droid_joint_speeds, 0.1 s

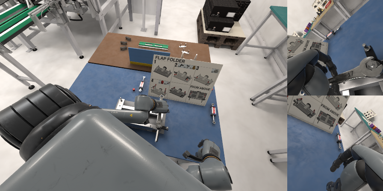R joints -33 28 -43 134 -30 -66 51, 322 -142 128, 0 -1 -100, 100 -8 0, 12, tips 17 27 124, 25 66 125, 6 44 74, -13 40 67. L joints -7 48 -48 122 3 -42 16, 405 128 81, 17 9 -98, -70 71 -6, 5, tips 17 -29 108, 25 -58 108, 6 -45 63, -14 -43 57. Torso joints 853. Base. Head 36 58. Camera 106 42 743, 43 31 -85, 59 -81 0

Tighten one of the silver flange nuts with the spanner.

[0.00, 0.00, 0.00, 0.00, 0.00, 0.00, 0.00, 0.88, 0.000, 0.000, 0.000, 0.000, 0.000, 0.000, 0.000, 0.000, 0.000, 0.000, 0.000, 0.000, 0.28, 0.16, -0.17, -0.03, 0.37, 0.14, -0.28, 1.00, 0.000, 0.000, 0.000, 0.000, 0.000, 0.000, 0.000, 0.000, 0.000, 0.000, 0.000, 0.000, 0.000, 0.000, 0.000, 0.00, 0.00, 0.00]
